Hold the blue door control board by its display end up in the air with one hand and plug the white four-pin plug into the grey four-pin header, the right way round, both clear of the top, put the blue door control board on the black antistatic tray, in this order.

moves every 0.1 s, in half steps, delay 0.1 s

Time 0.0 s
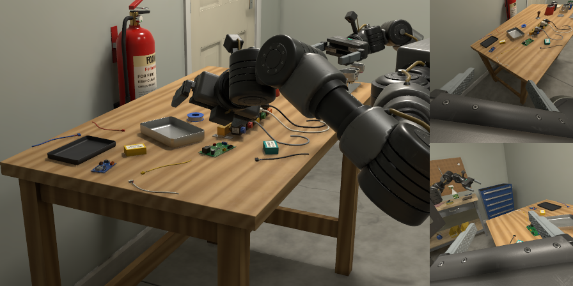C520 R573591672426507433433495574110e681614703 L495584528466550580591537516110e560574430

hold
B501500503
B505500512
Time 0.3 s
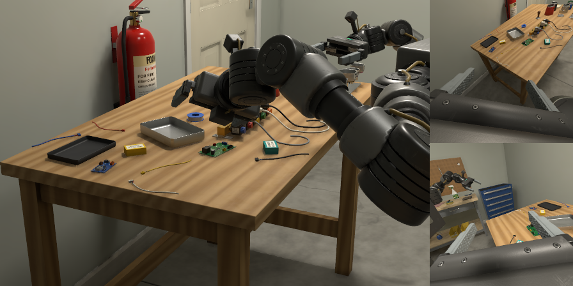C520 R573591672426507433433495574110e681614703 L495584528466550580591537516110e560574430

B509500525
L498502498 B513500538
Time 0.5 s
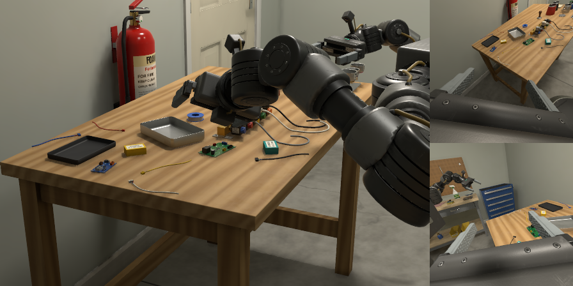C520 R570590671427507432431495572110e678614704 L495584525464550579591537518110e561574429

R496500499 B518501549
B522501558
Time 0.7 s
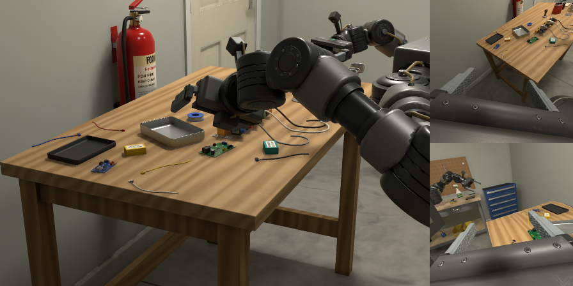C520 R557591668433507426425495566110e661614710 L495584516457550576589537526110e570574426

B524501566
R498502498 B526502571
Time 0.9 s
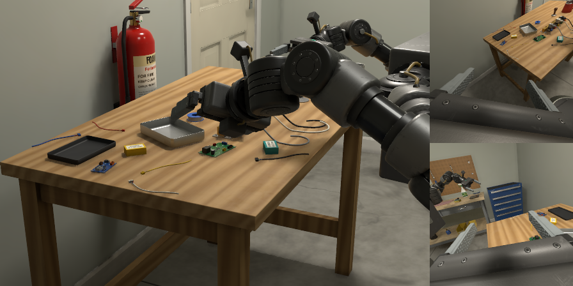C520 R546591664439507421421495561110e652614712 L495584508452550572587537532110e574574424

L500500498 B527502575
B528502576
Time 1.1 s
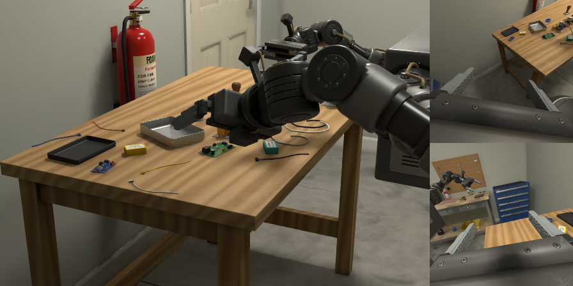C520 R526591654451507413413495549110e619614717 L498584493442550565582537544110e591574421

B528502575
B527502572
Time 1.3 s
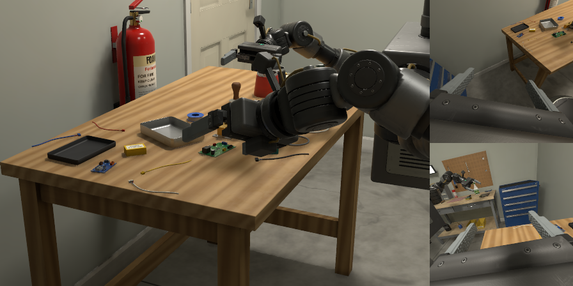C520 R515591647458507409409495541110e607614718 L500584484437550560578537551110e596574420

B525502568
B523502561
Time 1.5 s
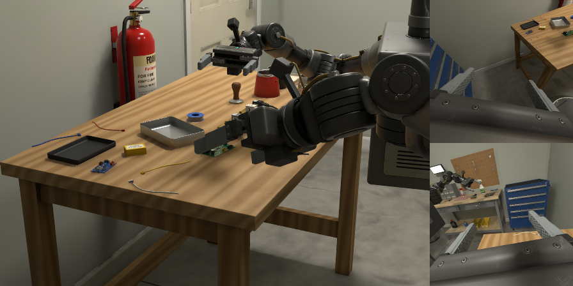C520 R498591634471507405404495529110e575614716 L506584470430550551570537561110e612574420

B520501552
R500498502 B516501542
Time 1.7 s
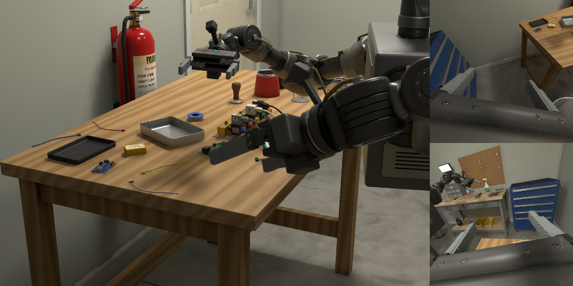C520 R491591627477507403403495522110e566614714 L509584464426550546566537565110e617574421

B511501532
L500498502 B507501520
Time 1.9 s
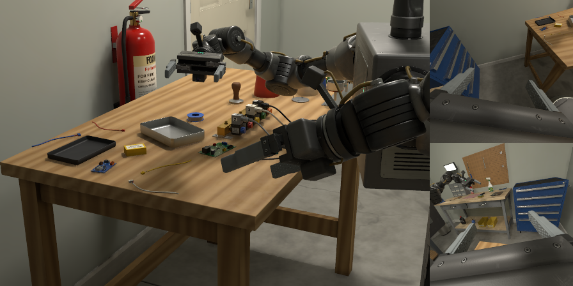C520 R484591620483507402402495517110e552614711 L512584458424550542562537569110e623574422

R505498503
R503500504 L501500504
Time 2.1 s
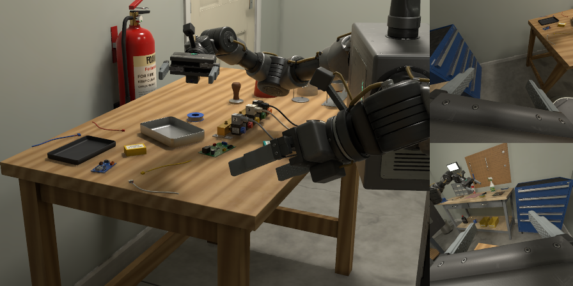C520 R482591617485507401401495514110e545614710 L514584456423550540560537571110e626574422

L501500504
hold
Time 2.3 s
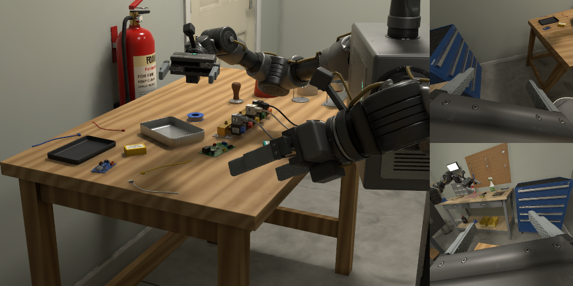C520 R482591618485507401401495514110e546614710 L514584457423550540560537570110e626574422

hold
R498502500500500500460 L498500500500500500460 B500500500
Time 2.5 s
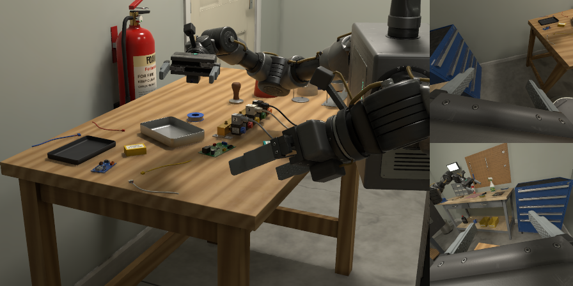C520 R482591618485507401401495514110e546614710 L514584457423550540560537570110e626574422

R489506506504500499460 L497502513504500497460
R476514513507502496460 L493504528509502496460
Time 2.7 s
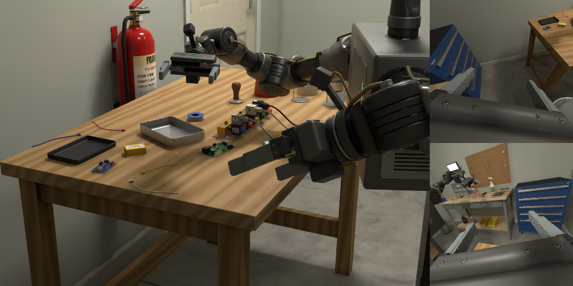C520 R482591618485507401401495514103e546614710 L514584457423550540560537571105e626574422

R458528523515504495468 L487508546519504492460
R443542530521504494500 L480510561526504489460
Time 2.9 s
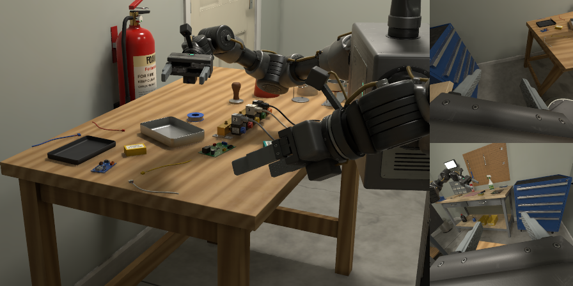C520 R478594620484513402401496515067e544611710 L512585462425549544562530572069e623574421

R430550535525506493500 L477512576530504486472
R420556539527506492500 L475514587533506483500
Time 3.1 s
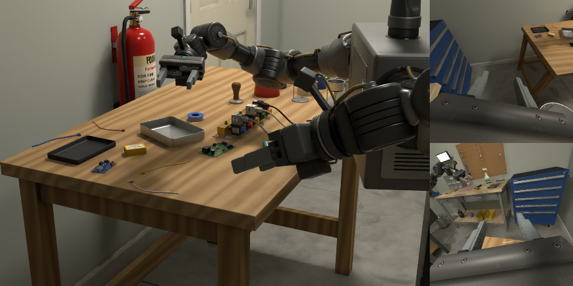C520 R470599624483521404401497517064e540606709 L510586470428548550565519574041e618575419

R421560541529506492500 L474514591533506481500
R420562539529508490500 L473514589533506481500
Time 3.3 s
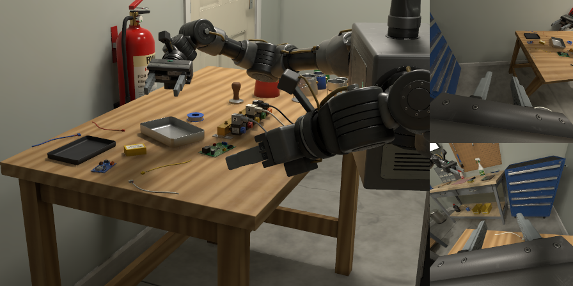C520 R462605628482531407402498518064e535600706 L507588479433546557567506574041e611575417

R422566536531510490500 L475512589532508479500
R423570534531508492500 L475512589532508477500
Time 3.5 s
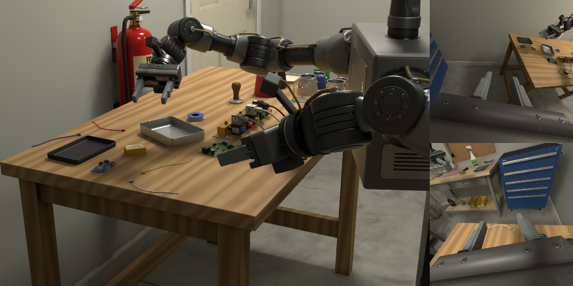C520 R454612632481541411402500521064e529594702 L504589489438544565569492572041e602575415

R425574532531508492500e444438444 L475514587530508478500
R426578529531510492500 L475514589530508478500
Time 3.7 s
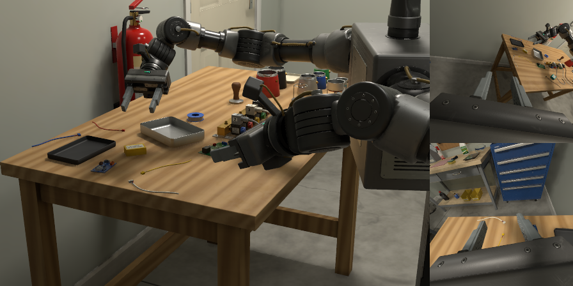C520 R446620635480550416403501523064e523587696 L502591498443542571570479569041e593575413

R431580524529510492500 L475512589528508476500
R438584517527508492500e443470410 L475512589528510476500
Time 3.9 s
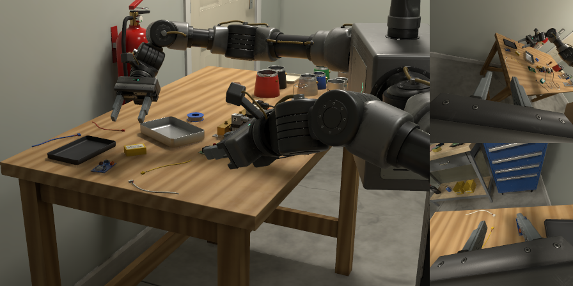C520 R439628638479559422404501527064e517583688 L499592507449539577569466564041e582576413

R447584509525508495500e451488412 L475512589527510474500
R458578502522506496500e461504418 L475514587527510474500
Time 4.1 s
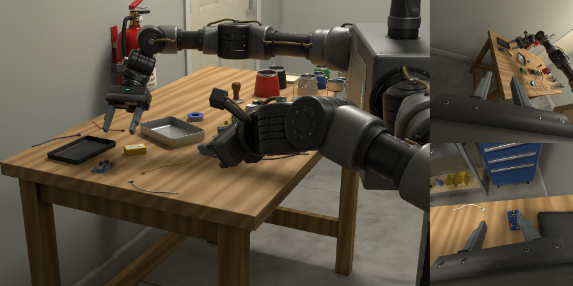C520 R435634639479565426404501528064e514581683 L497593514454536581568457559041e577577413

R473560495514504497500e473514436 L477512588525510472500
R485542495e486518460 L477514588523510471500
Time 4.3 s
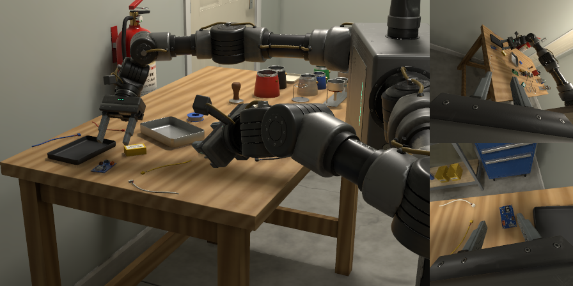C520 R431642639479570431405501530064e510581675 L495595523460533586565445552041e566579415

R493522495e495512485 L477510586523510471500
Re499504496 L477512586523512471500e406524540
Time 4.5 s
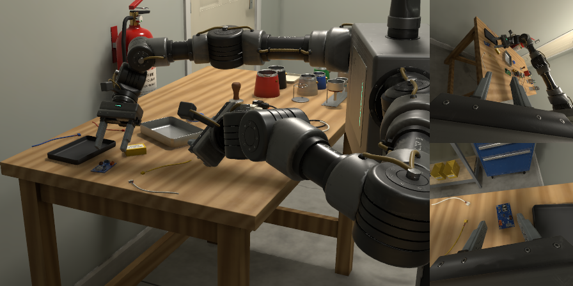C520 R430645639479570432405500531064e508584670 L491596535468529591559431542041e549583420

L477512586521512471500
L477512586519512472500
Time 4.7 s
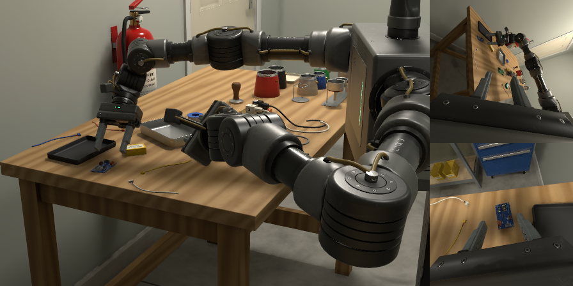C520 R430645639478570432405500531064e508584670 L490597542474525593554424536041e545584422

L476512584518514470500
L476512584518514468500
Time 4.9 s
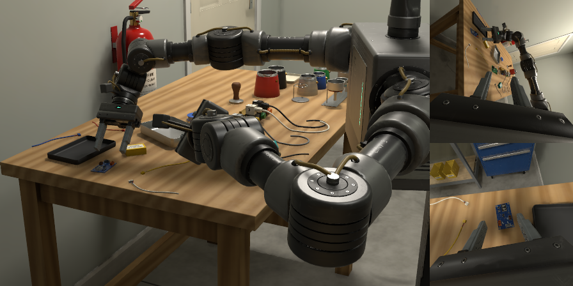C520 R430645639478571432405500531064e508584670 L487598550481522596548417528041e535587428

L476512584516514468500
L476512584516514468500
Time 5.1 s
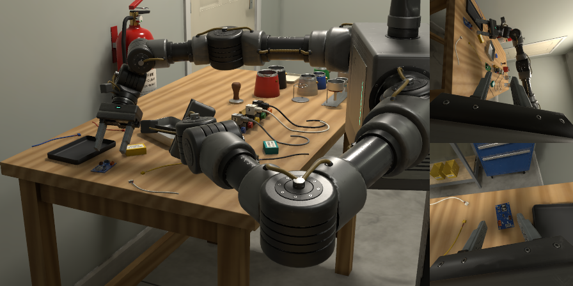C520 R430645639478571432405500531064e508584670 L484600561490516598536409519041e523593438

L477512586514516469500e432532577
L476512584512516469500e437528580
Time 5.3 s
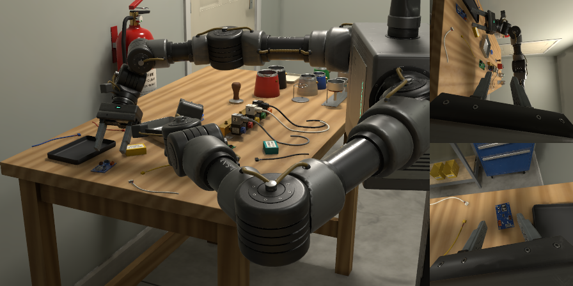C520 R430645639478571432405500531064e508584670 L482601568496513599529405513041e519595442

L476510584512518469500e442530585
L476512584512518467500e449532588
